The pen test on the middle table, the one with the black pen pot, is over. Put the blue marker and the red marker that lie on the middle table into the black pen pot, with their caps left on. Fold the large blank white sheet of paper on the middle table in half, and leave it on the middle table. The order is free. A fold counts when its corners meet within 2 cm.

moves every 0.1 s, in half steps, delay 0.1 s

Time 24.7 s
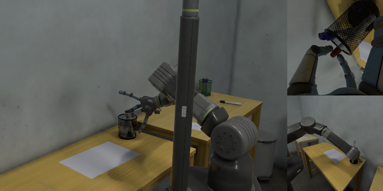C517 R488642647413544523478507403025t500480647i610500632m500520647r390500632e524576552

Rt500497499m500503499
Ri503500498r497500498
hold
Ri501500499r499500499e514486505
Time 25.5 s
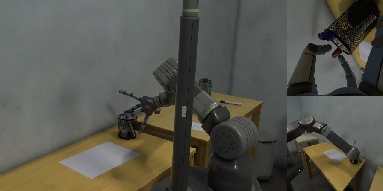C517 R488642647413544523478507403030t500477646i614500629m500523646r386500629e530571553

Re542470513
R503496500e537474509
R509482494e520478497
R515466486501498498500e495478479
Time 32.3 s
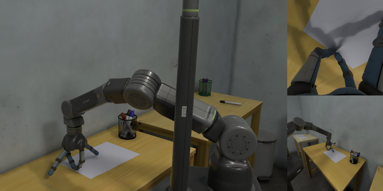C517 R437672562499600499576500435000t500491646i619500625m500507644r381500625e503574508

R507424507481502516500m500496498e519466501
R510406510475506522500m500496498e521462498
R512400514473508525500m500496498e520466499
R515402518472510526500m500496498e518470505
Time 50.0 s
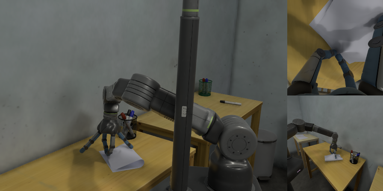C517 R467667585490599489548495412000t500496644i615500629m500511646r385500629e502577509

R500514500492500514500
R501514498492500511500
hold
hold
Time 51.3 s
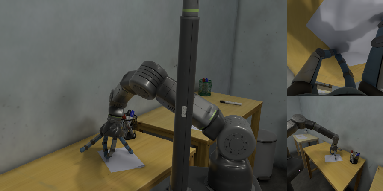C517 R467669585481597485548495412001t500492645i618500626m500510645r383500627e508568518

R500494500t500474502i494500505m501522501r503500502
R500492500t500481500m500520501
R502482501t500485500m500519501r501500501
R504470498501502498500t500486500m500517500
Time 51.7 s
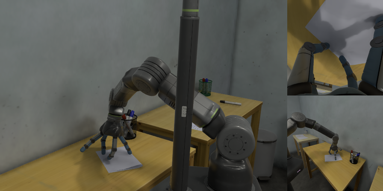C517 R467668585481597485548495412051t500465647i612500631m500533647r386500629e510566519

R514450498506504495500t500484500i502500498m500518500
R524430497512508486500t500483500i503500498m500519500
R541422507516512477500t500482500m500519500e513466450
R558424514521514471500t500482500m500519500e512472452
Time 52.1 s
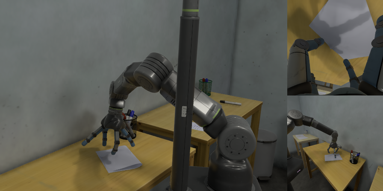C517 R471656585488599492544498410092t500445647i615500629m500554647r385500629e512561512

R578440525517512475500t500482500m500519500e509482463
R592456533512506484500
R600476539
R594492537m500503499
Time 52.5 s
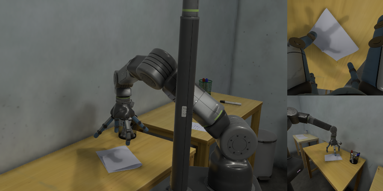C517 R487647591499600500539501408128t500428647i615500629m500572647r385500629e514557507

R576504531
R556510525
R534508514
R515504506501502498500
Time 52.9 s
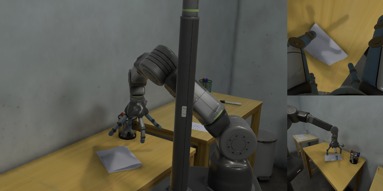C517 R499648596499600500539500408129t500427647i615500629m500573646r385500629e516556511

hold
hold
R500500500
hold
R497512498e502500504
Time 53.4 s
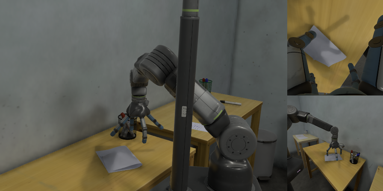C517 R500649596500600501538500408129t500427647i615500629m500573646r385500629e515556510

R489528495
R480554491
R475578487500502500500
R479588488500504500500
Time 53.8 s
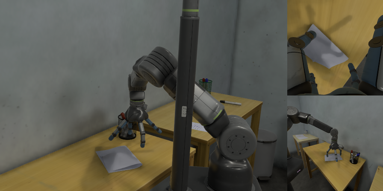C517 R497657594500600500538500407129t500427647i615500629m500573646r385500629e513559511

R487580494
R494564498e485524514
R498550499
R498532499
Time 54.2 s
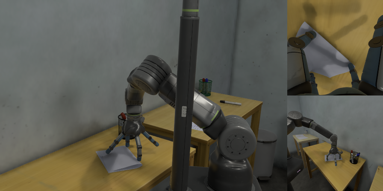C517 R495670593500600500537500407129t500427647i615500629m500573646r385500629e509565513

R500516500
R502504501500502500500
hold
hold
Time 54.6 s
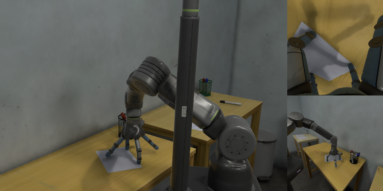C517 R495672593500600500536500407130t500428647i615500629m500573646r385500629e509565514

R500500500m500500501
R500488500t500499499
R501470498
R506442499
R511420498
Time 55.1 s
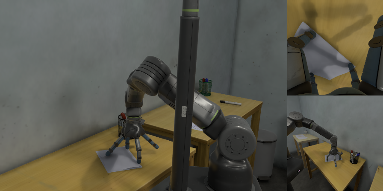C517 R495669593500600500536500407131t500427646i615500629m500573647r385500629e510563512

R523406499e534450480
R534402497t500500501e541446480
R547410496
R549428496
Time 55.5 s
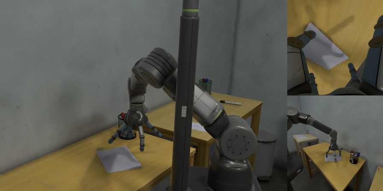C517 R500652593500600501536501407131t500426646i615500629m500573647r385500629e517554508

R547450496
R537470497
R521486498
hold
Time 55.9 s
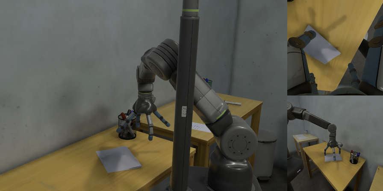C517 R508643592500600500536500407131t500427647i615500629m500573647r385500629e521550506

hold
R500500500
hold
hold
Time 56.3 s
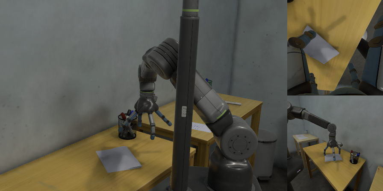C517 R508642592500600500536500407131t500427647i615500629m500573647r385500629e521550506

hold
hold
hold
hold
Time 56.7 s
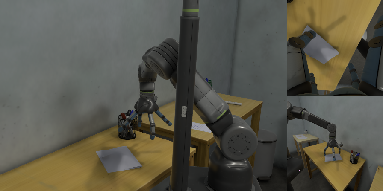C517 R508642592500600500536500407131t500427647i615500629m500573647r385500629e521550506

done
